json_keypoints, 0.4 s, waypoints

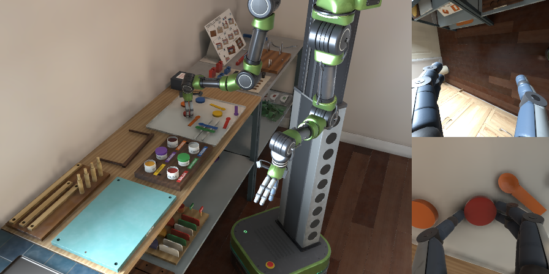R 301 -585 21, 1 2 -100, 23 97 2, 53, tips 0 -37 146, 12 35 147, -12 33 147. L 385 358 166, 50 24 -83, -69 -46 -55, 126, tips 0 75 145, 12 -74 147, -12 -74 147. Base. Camera 1135 1395 1305, -36 -75 -56, -90 43 0
{"right": {"points": [300.4, -587.0, 141.1, 292.6, -620.9, 20.6, 309.4, -549.5, 21.7], "thumb": [0.0, -36.5, 145.6], "index": [11.5, 34.6, 147.0], "middle": [-11.5, 33.1, 147.2]}, "left": {"points": [324.8, 329.1, 265.4, 334.7, 323.8, 125.3, 435.9, 391.5, 206.1], "thumb": [0.0, 75.2, 145.4], "index": [11.5, -74.1, 146.5], "middle": [-11.5, -74.1, 146.5]}, "base": [0.0, 0.0, 0.000]}

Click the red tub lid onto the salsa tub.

{"right": {"points": [300.1, -587.0, 139.0, 294.5, -610.8, 18.4, 306.9, -557.9, 19.7], "thumb": [0.0, -10.3, 137.7], "index": [11.5, 14.7, 141.9], "middle": [-11.5, 13.8, 142.0]}, "left": {"points": [324.9, 328.8, 265.4, 334.8, 323.7, 125.4, 436.0, 391.2, 206.3]}, "base": [0.0, -0.1, 0.001]}
